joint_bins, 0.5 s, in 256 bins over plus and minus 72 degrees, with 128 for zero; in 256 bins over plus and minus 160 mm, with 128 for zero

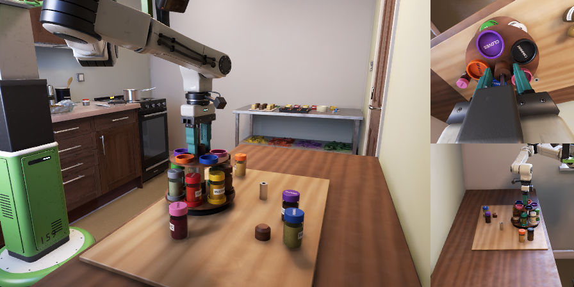R joints 55 96 -105 126 -94 75 84, 654 26 179, 0 0 -100, 23 97 0, 48. Torso joints 482. Base. Camera 1017 -684 386, -39 89 -24, 92 40 -1

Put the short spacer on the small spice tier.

129 135 138 121 141 133 110 129 128 128 128 128
